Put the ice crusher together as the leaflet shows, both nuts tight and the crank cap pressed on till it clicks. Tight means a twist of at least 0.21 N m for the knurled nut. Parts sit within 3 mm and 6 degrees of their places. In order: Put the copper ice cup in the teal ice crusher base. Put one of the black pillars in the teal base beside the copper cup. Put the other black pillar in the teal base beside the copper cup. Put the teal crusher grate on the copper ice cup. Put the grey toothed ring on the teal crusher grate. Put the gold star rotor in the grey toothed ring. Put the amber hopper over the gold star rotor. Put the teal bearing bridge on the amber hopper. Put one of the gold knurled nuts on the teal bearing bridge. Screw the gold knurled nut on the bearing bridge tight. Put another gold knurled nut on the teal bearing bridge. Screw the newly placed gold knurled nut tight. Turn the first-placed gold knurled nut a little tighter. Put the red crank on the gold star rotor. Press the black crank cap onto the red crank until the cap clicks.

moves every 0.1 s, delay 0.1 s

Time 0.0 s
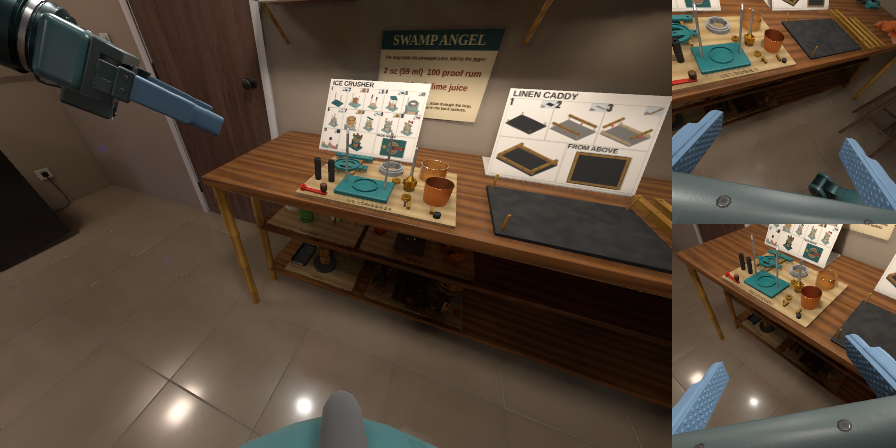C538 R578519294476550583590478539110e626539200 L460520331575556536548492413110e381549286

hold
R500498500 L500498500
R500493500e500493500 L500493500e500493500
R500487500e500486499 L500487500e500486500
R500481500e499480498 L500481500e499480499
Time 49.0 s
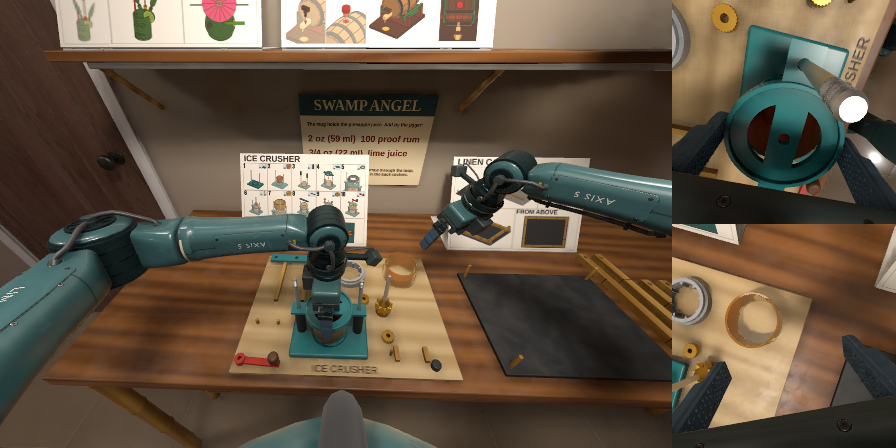C538 R561597361484594531588500547105e614538283 L494614324500600500497500400099e421557310

hold
hold
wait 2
L500488500
L500474500
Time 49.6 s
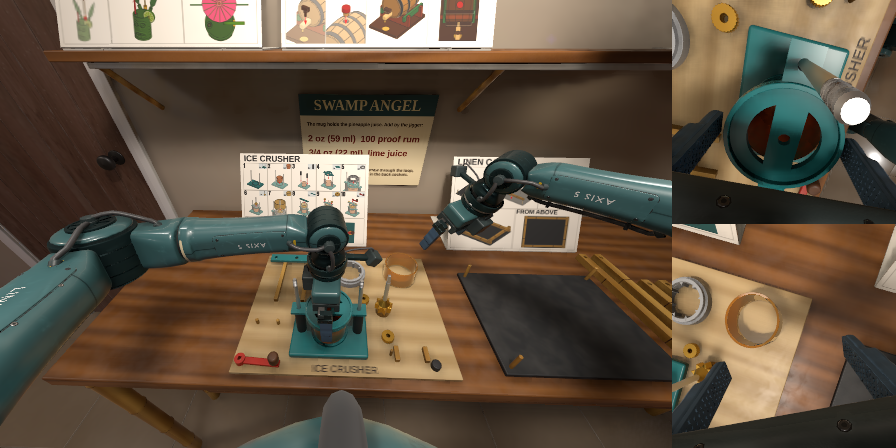C538 R561597361484594531588500547105e614538283 L494614324500600500497500400110e421557310

L500461500
L500454500
L499449501
R498501501 L497450502499499500493
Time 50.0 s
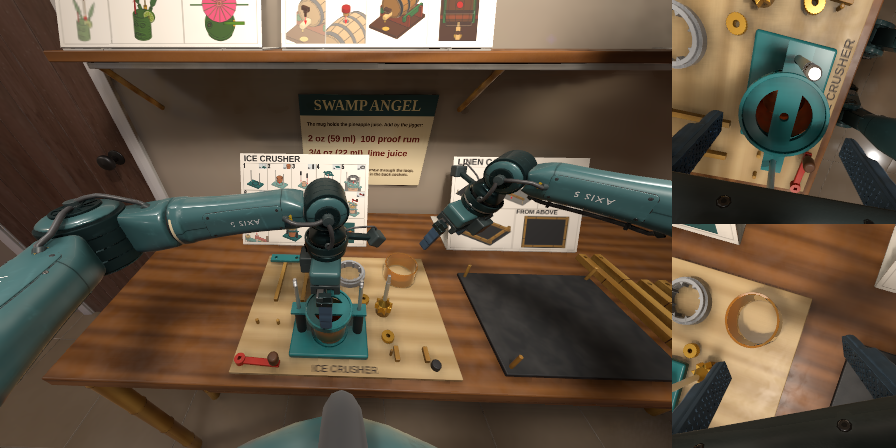C538 R561597361484594531588500547105e614538283 L494599324500600500497500400110e421550311

R489505502498500499500 L488456508499497499500
R477510503496500497500 L476466516500495497484
R463516503494500496500 L465483522500492494500
R454520504493500496500 L459499525500491493474
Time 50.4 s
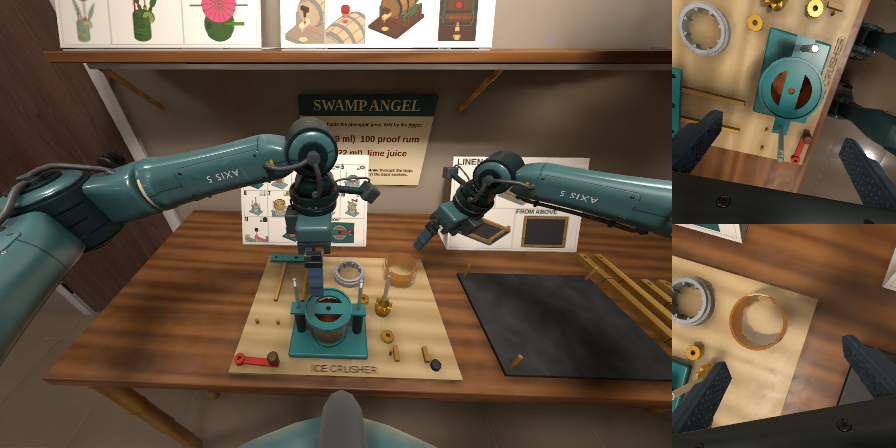C538 R556599362485595528588500547105e611538287 L489580328502600500501500400110e416541310

R451522505492500496500 L457510526500491493500
R451522506492500496500 L457513527501491494476
R452521505492500496500 L458514527502491494500
R453520504493500496500 L457514527502491493485
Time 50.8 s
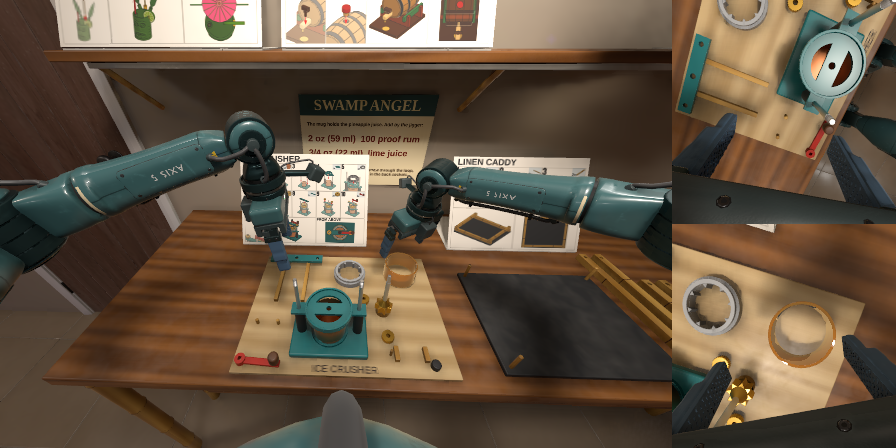C538 R537607364491598517588500547105e594541300 L471582338512599501514499401081e401545303

R461517504494500496500 L457514527502491493500
R467515503495500497500 L457514527502491494490
R472513503496499498500 L458514527502491494500
R474513503496499498500 L458513527502491494490
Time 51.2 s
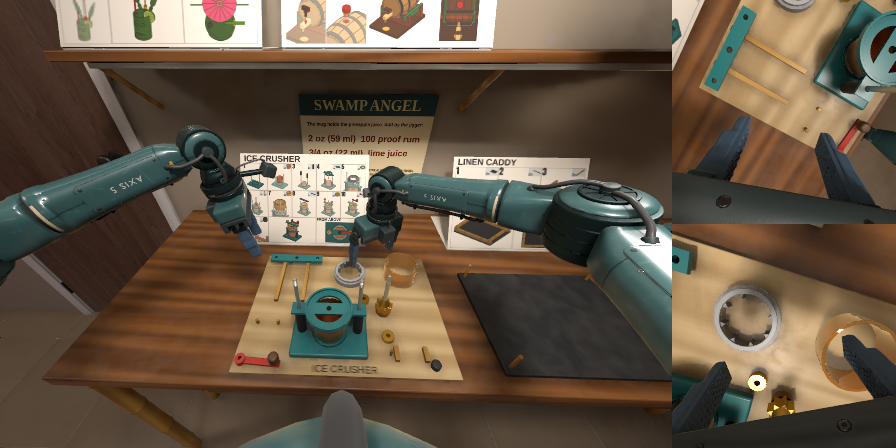C538 R520615365497600508588499547105e574545308 L453588350522597506527500404058e390549294

R475515503496500498500 L459513527502491494500
R477517502496500498500 L461512525503491494496
R485519502 L469510519503493496500
R493519501 L479507513502495497500
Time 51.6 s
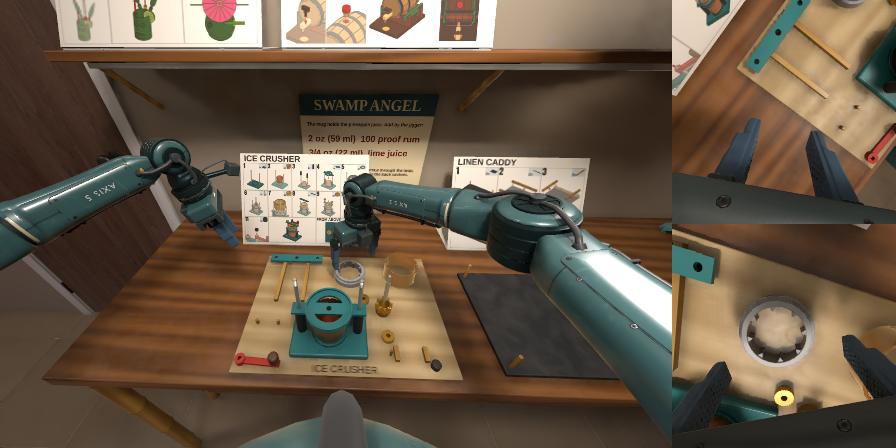C538 R509621366500600501588500547105e558550310 L436594361529595512539499408044e385552289

R499513501 L490503507
hold
hold
hold
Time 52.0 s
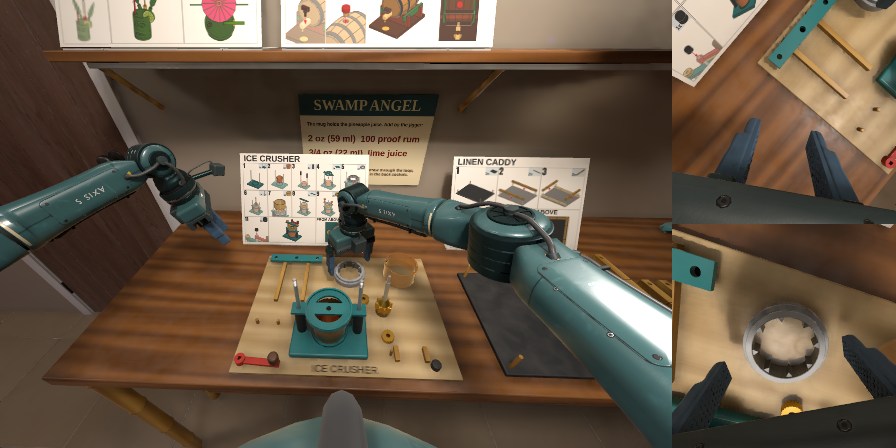C538 R507627367500600501588500548105e554554310 L430595365532594515543500410044e384553288

L500500500
R500501500
R501509500
R501518499500500499500
R501521500
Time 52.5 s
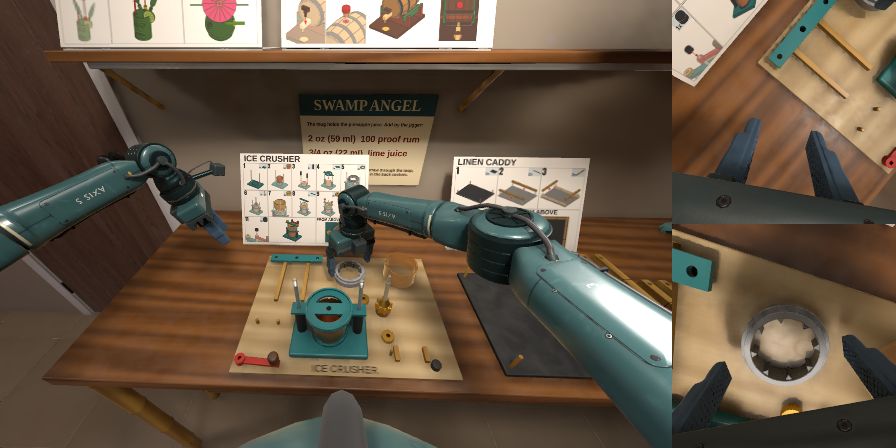C538 R507629367500600501588499548105e554554310 L430595365531594515543500410044e384553288

R500517500
R501510500
hold
hold
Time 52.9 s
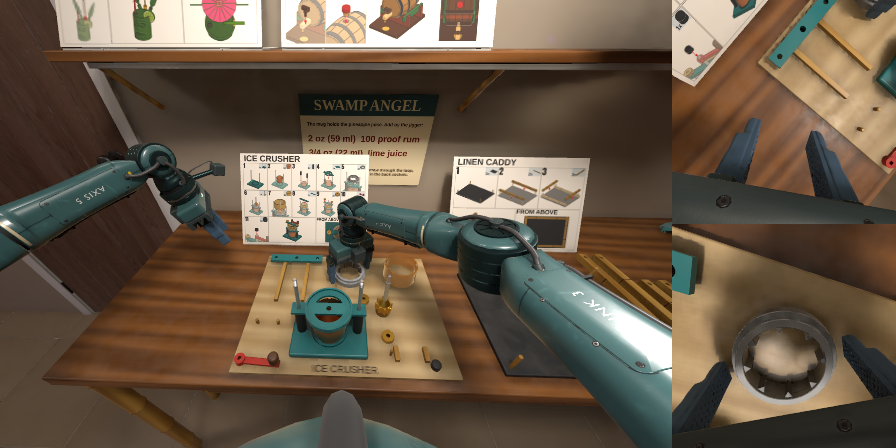C538 R507635367501600501588499548105e552558309 L430595365531594515543500410044e384553288

R500500500500501500460
R500500500500500500460
R500500500500500500460
R499500500500500500460
R500500500500500500490
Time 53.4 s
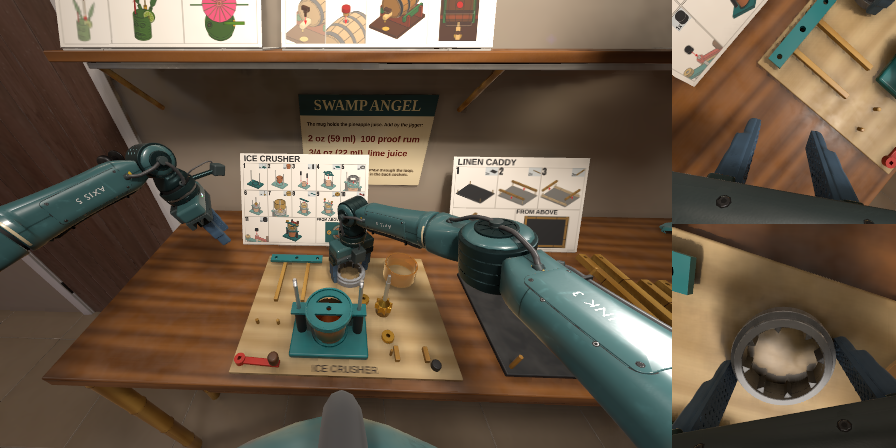C538 R507635367501600501588499547089e552558309 L430595365531594515543500410044e384553288

R500500500500500500490
R500500500500500500490
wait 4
R500488500
R500475500
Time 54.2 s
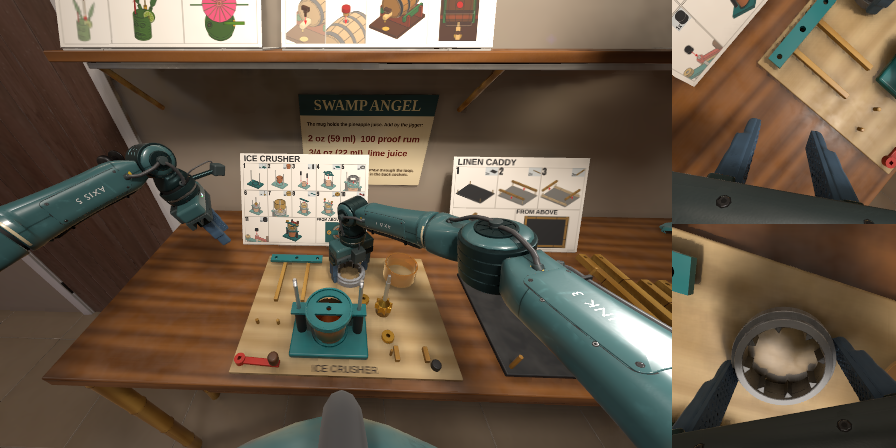C538 R507635367501600501588499547089e552558309 L430595365531594515543500410044e384553288

R499461500
R499454496
R496453487500498500500
R493458477500496500500
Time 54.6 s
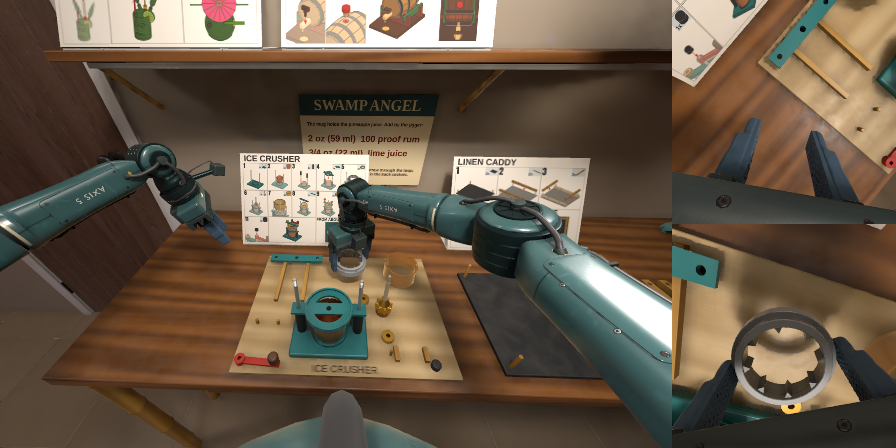C538 R507621366501600501588499547089e556550310 L430595365531594515543500410044e384553288

R490464468499494500500
R488467463499493500500e516476498
R487468460499493500500e513475497
R487468460499493500500
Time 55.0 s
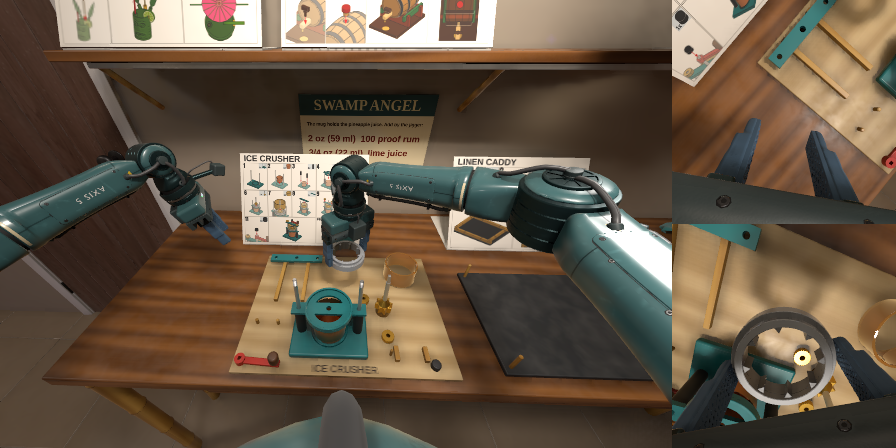C538 R503605354501600502584499554089e565539310 L430595365531594515543500410044e384553288

R488468460499493500500
R487469460500493500500
R488471462500493500500
R489476465499494500500
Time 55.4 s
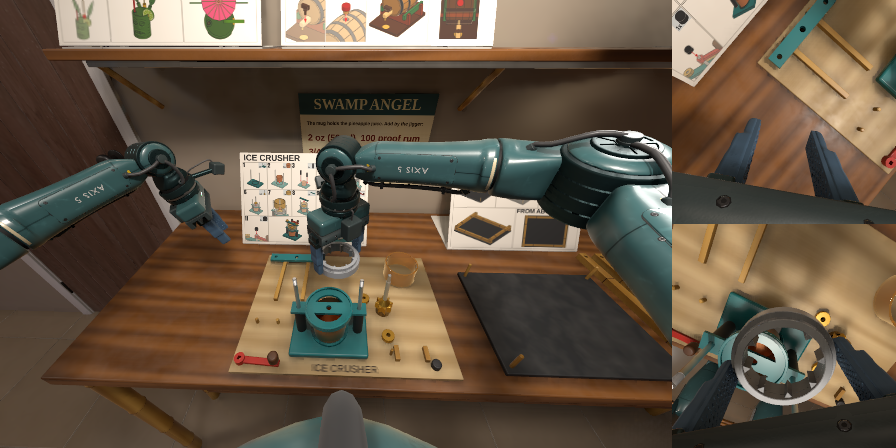C538 R498591337500600502578498562089e569530308 L430595365531594515543500410044e384553288

R491491470499495500500
R492508478499496500500
R496526488
R498535496
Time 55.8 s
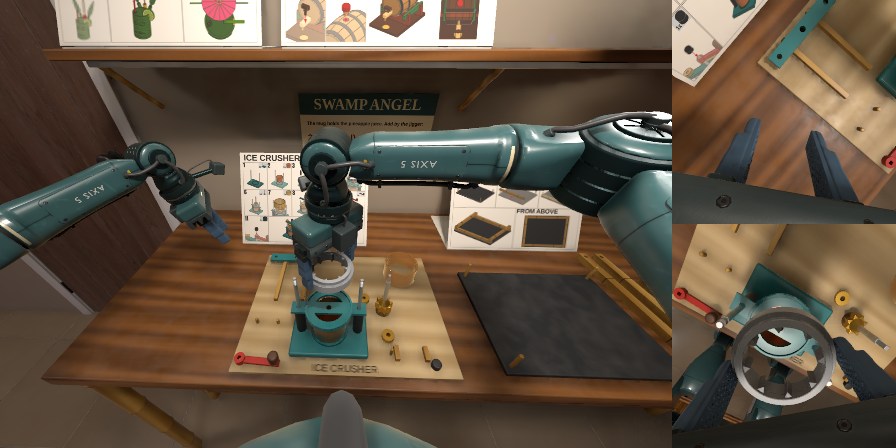C538 R494587325500600502574499568089e568527308 L430595365531594515543500410044e384553288

R500532499
R500523500
R500512501
hold
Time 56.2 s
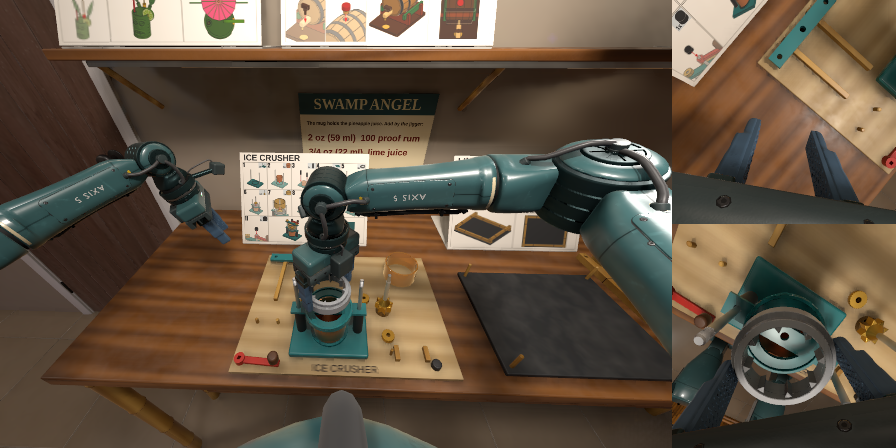C538 R494600324500600501573499568089e568533309 L430595365531594515543500410044e384553288

R500500500
hold
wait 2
R500506500
R501513500
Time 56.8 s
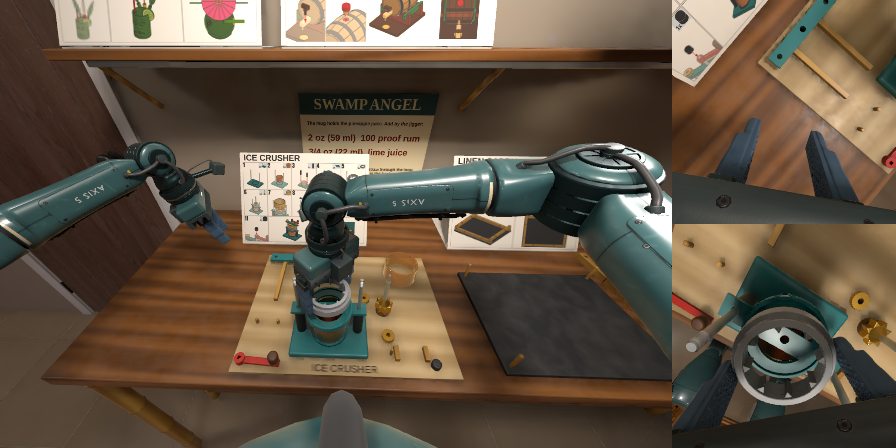C538 R494601324500600501573499568089e568534309 L430595365531594515543500410044e384553288

R501516500
R500514500
R500511500
R500506500
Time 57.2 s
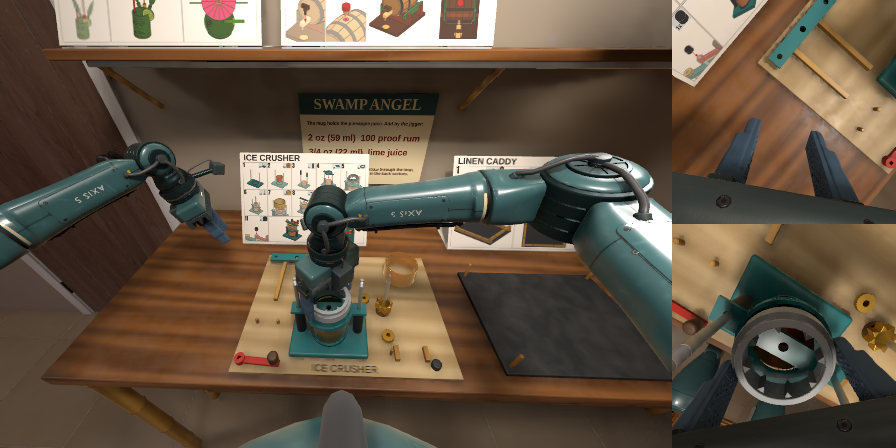C538 R494607324500600501573499568089e567537309 L430595365531594515543500410044e384553288

R500504500
R500504499
R500504499
hold
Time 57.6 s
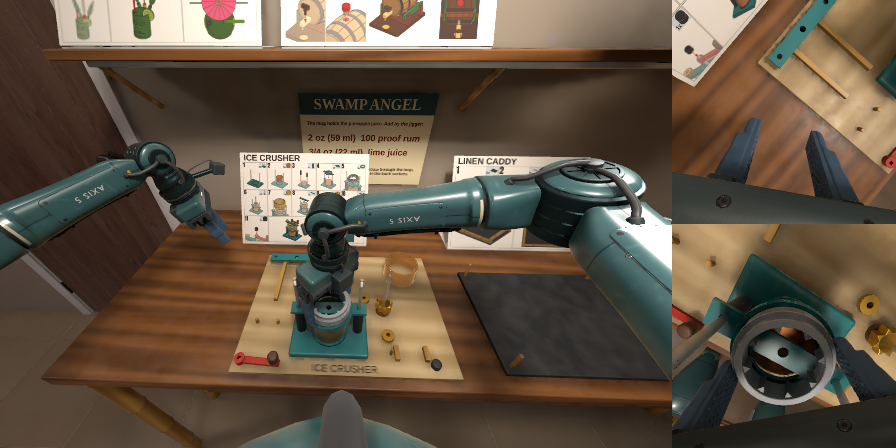C538 R494609324500600501573499568089e567538309 L430595365531594515543500410044e384553288

R500501500
hold
hold
R500501500500500500513
hold
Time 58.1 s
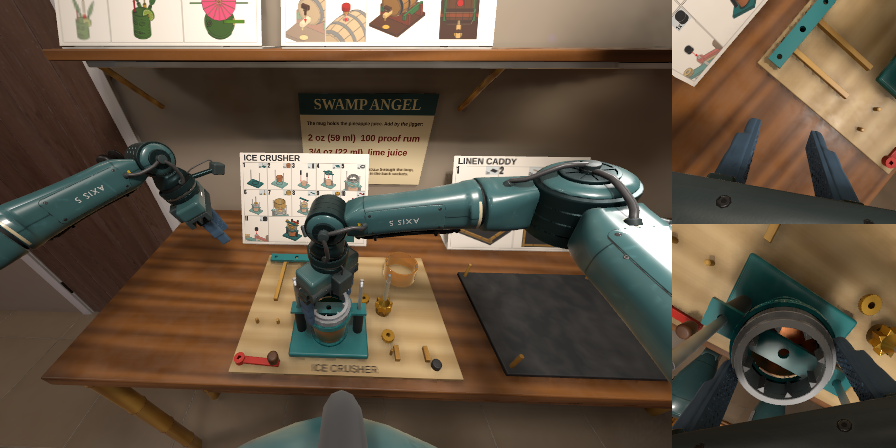C538 R494610324500600501573499568089e567539309 L430595365531594515543500410044e384553288

hold
hold
hold
hold
R500488500
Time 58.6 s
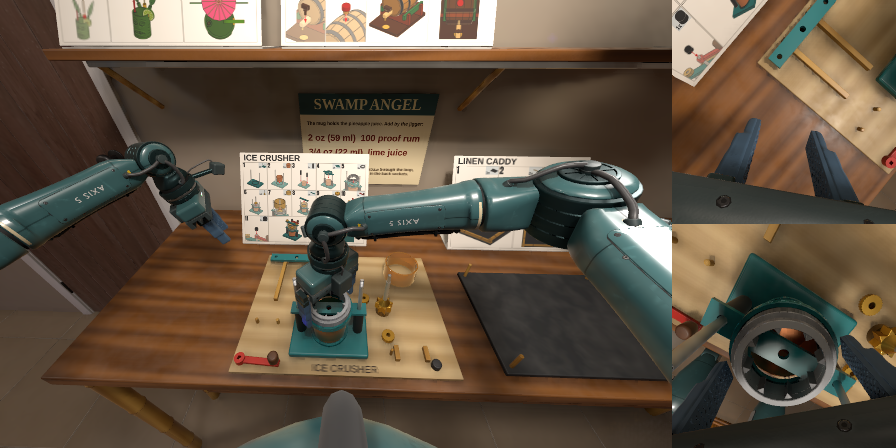C538 R494610324500600501573499568102e567539309 L430595365531594515543500410044e384553288

R500475500
R499462500
R500455500500500500496
R504452501501500501500
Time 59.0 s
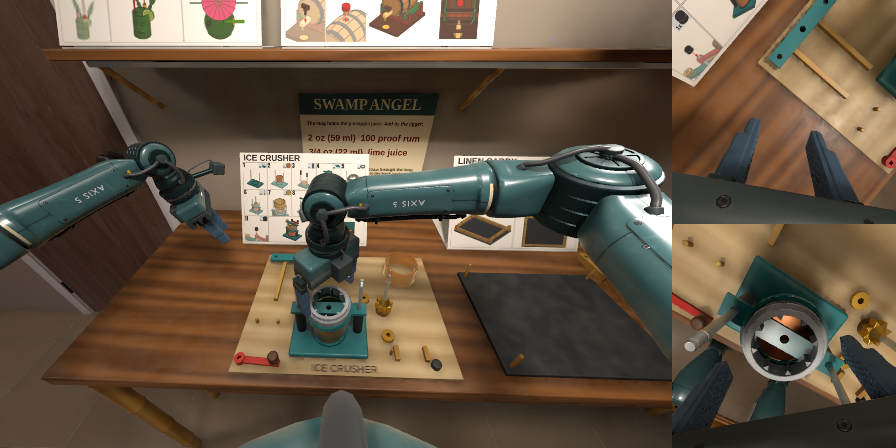C538 R494599324500600501573499568101e568534309 L430595365531594515543500410044e384553288

R510456503502500502485
R521469507504500504500
R532484510506500506478e539492487
R538496512507500507500 Le499496500
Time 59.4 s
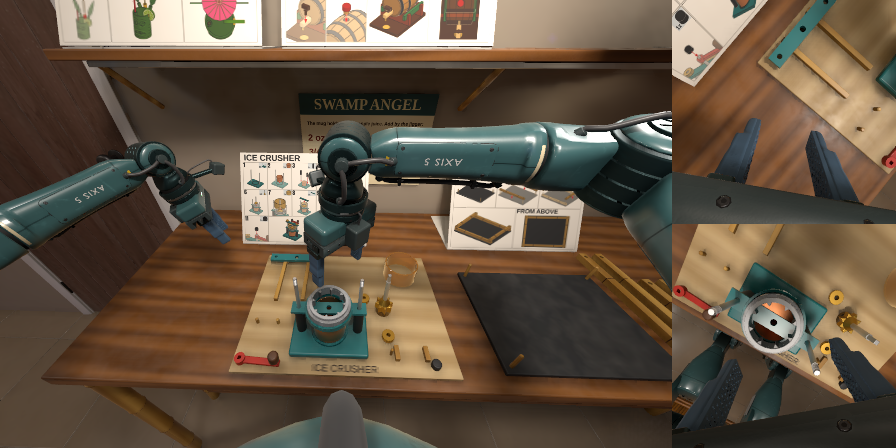C538 R500583326496600506573499568079e575526306 L430595365531594515543500410044e384553288

R539502513508500507476
R540506514508500507500
R540510514509500508478
R538518513508500508500
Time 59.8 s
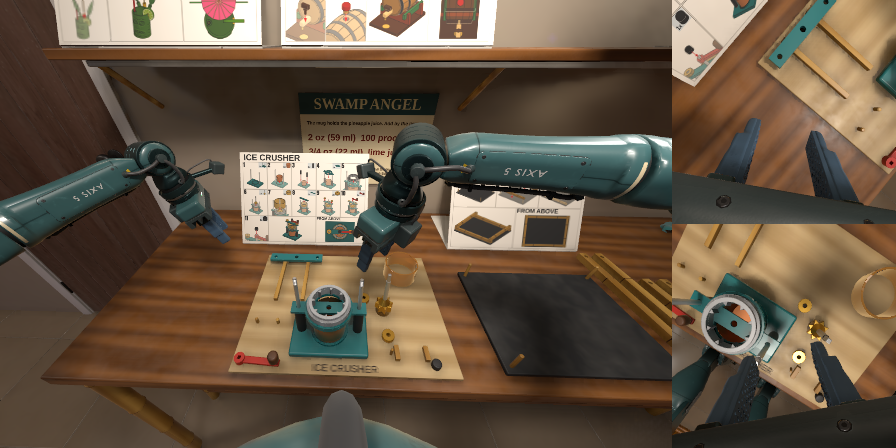C538 R517583331485597517573499568046e595528298 L430595365531594515543500410044e384552288

R534526511507500506493
R522536507504500503500
R510541503502500502500e508517494
R503536501
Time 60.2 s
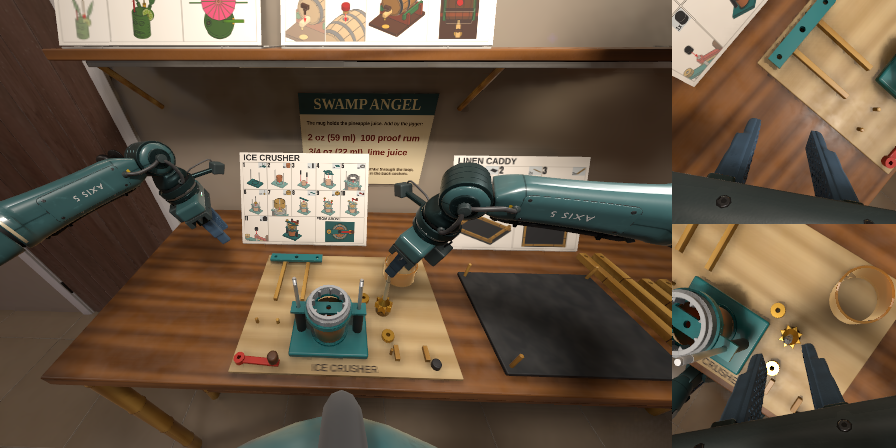C538 R529596335477594525573499569034e609536288 L430594365531594515543500410044e384552288

R501525500
R500513500
hold
hold
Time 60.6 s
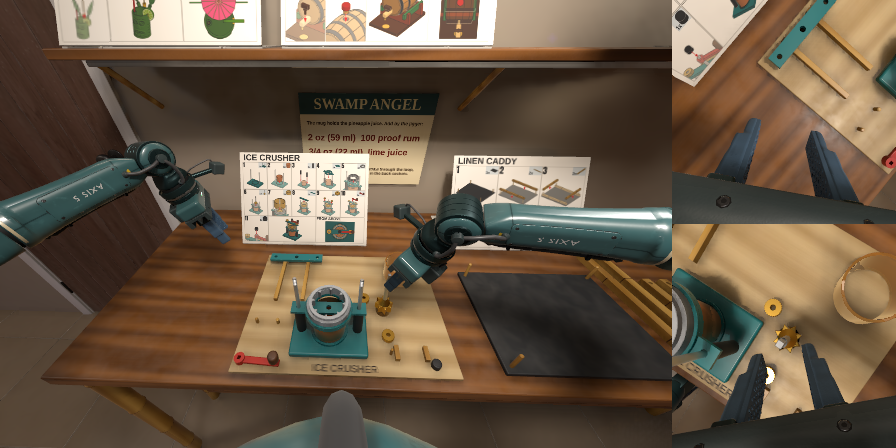C538 R529605335477594525573500569034e609541288 L430595365531594515543500410044e384552288

R500500500
R499501501
R497509503
R496517505
R495520506
R495519505
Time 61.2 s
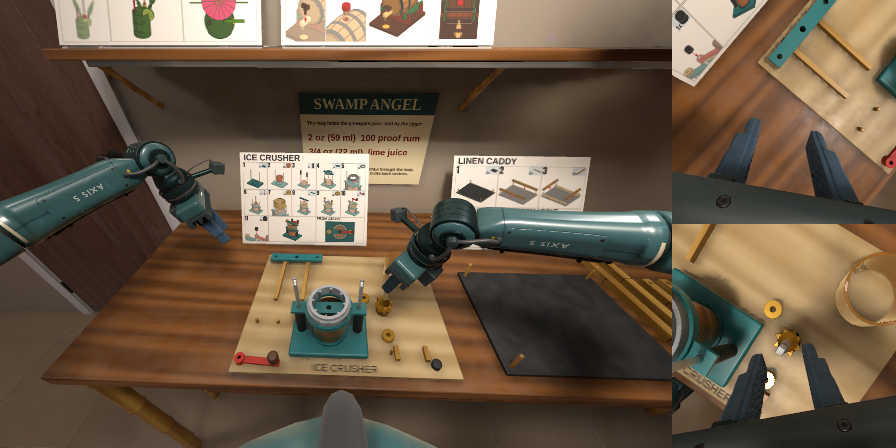C538 R528609336477594525573500569034e608543290 L430595365531594515543500410044e384552288

R496518505
R496516504
R498510503
R499503501
